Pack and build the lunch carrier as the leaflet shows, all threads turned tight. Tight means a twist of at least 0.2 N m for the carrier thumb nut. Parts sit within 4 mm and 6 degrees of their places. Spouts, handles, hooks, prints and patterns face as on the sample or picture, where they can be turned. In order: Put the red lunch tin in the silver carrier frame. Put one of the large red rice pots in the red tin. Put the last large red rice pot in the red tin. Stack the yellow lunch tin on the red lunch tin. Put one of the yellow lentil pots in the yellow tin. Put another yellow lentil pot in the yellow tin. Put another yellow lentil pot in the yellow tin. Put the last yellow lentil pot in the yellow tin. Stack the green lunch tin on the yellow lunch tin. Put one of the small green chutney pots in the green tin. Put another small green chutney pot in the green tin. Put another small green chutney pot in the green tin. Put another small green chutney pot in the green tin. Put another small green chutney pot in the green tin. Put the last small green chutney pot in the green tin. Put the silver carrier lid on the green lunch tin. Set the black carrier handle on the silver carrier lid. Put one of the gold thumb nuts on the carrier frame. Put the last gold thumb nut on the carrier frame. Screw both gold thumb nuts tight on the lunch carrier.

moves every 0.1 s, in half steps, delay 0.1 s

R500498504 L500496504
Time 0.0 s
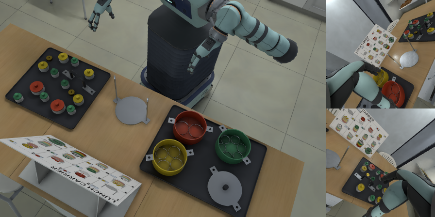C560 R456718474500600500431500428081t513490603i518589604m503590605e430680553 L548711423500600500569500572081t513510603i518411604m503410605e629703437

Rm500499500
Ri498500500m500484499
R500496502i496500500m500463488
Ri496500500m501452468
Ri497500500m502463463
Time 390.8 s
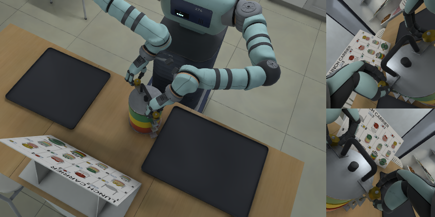C560 R492736419500600499416500446021t507523603i520559605m505554604e453675475 L510736384500600499591500542014t515472603i520449604m505441605e604698407

R497498506 Lt499495499i500501500m500504499
Rt499501500i500498499 Lt500501500i500499500m500499500
Lt500501500i500499500m500499500
Lt500501500i500498500m500498500
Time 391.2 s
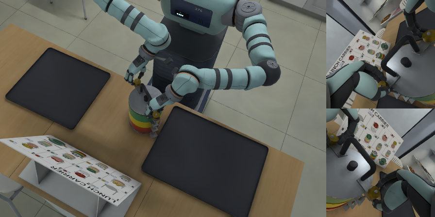C560 R491737419500600499416500446020t508523603i520557605m505554604e453674476 L510736384500600499591500542016t515473604i520448604m505441605e604698407

Lt500502500i500498500m500498500
Li500498500
hold
Lt499503500i500499500m500501500
Ri499498500 Lt499504501i500497501m500502500
Lt498504501m500503500
R502496502 Li500497501
R506496501 L500498496
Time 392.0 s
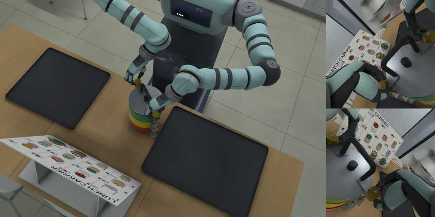C560 R491737419500600500416500446019t507523603i520556604m505554604e453675476 L510736384500600499591500542025t514479604i521443605m505439606e604698407

R510496497500498500500 L503498492500496500500
R508496497500488500500 L503496494500484500500
R504496500500474500500t501500500 L502496500500468500500
R500496502500458500500i501498499e466520520 L500496504500448500500
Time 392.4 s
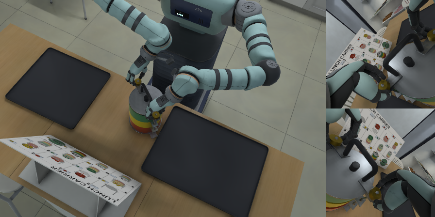C560 R493736419500600500418500442020t506523603i519556605m505554604e453675475 L511736382500600500588500547026t513480605i520442605m505441606e604698407

R500496504500448500500t507503501i501500500 L500496504500436500500t500496500i499503500m500504500
R500496504500454500500t507512498i500496499m500496499 L500496504500444500500t500494500i499505500m500501500
R500496502500466500500t506514497i499495499m500495498 L500494502498458500500
R502498500500482500500t502513497i499494499 L502496502498476500500t500492498i499504499m500505498
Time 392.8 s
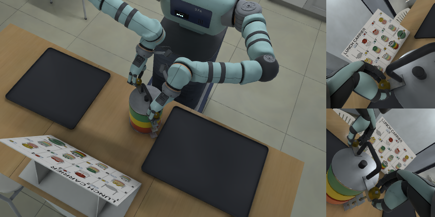C560 R492736419500600500442500419020t510523604i520557605m505554604e446677480 L510736382500600500562500578023t513477605i520443606m505441606e600692408

Rt501514496i499492499m500495499 L504496502500496500500t502481493i499508497m500512495
Rt501517494i499489497m500494498 L504496500500520500500t503477491i499510496m499514495
Rt501520493i499488497m500493498 L504496500500538500500t503477491i499512496m499515494e518512498
Rt502523491i498487496m499492496 L504496500500546500500m499514495
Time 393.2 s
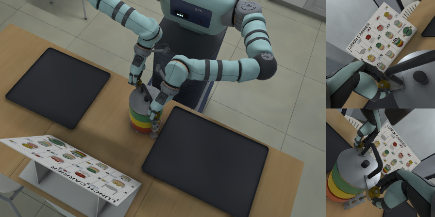C560 R492736419500600500449500414017t510525604i520557605m505552604e444678482 L510736382500600499559500580019t513475604i520445605m505442605e599692408

Rt503526489i498485495m499490495 L504496498500548500500t502475490i498513496m500515494
Rt504528488i498484495m499489495 L502496498502550502500t501473488i497513496m500516494
Ri498483494 L502496498500550502500t498476490i497512496m500514495
Rt505528488i497481494m500490496 L502496500500548500500t497473488i498513496m500514494
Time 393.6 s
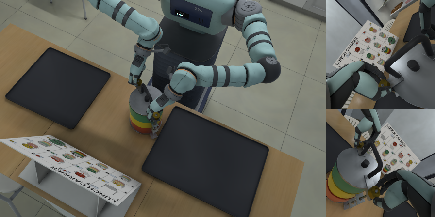C560 R492736419500600500448500414013t508527603i521556605m505550603e444678482 L511736382500600500584500554016t518474604i520446605m504444605e604696407

Rt510519492i497486496m500494499 L502496502500544500500t496471486i498515494m501515493
Rt504485506i501508504m501506503 L502496502500534500500
R502496504 L502496502500524500500t495478491i498512496m501512495
Rt502485505 L502496504500514500500t496493498i499505499m500504499
